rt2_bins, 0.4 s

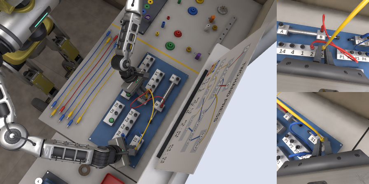R 646 -197 69, 42 48 -77, 75 -66 0, 11. L 567 32 84, 65 -6 -76, -10 -99 -1, 10. Base. Camera 649 -335 1163, -10 32 -94, 86 50 8

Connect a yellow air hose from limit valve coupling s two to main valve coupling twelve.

0 128 129 128 128 128 128 254 127 131 105 132 137 128 255 128 128 128
